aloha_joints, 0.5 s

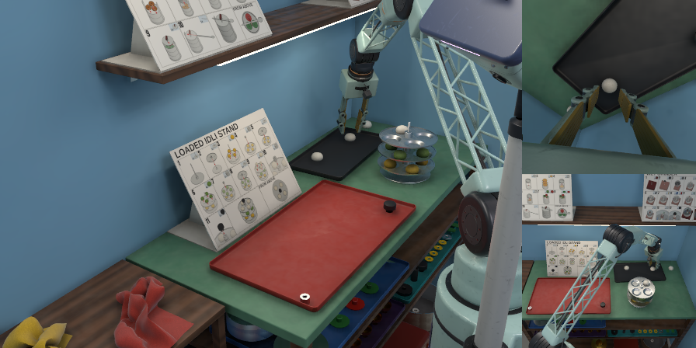R joints 46 48 79 0 35 0, 746 -733 883, 23 -23 -95, 71 70 0, 52. Torso joints 14. Camera -175 1226 1715, 51 -74 -43, -83 -56 -2
[0.798, 0.832, 1.376, 0.003, 0.606, -0.004, 0.30, 0.014]

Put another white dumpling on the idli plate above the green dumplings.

[0.797, 0.850, 1.390, 0.003, 0.572, -0.003, 0.30, 0.014]
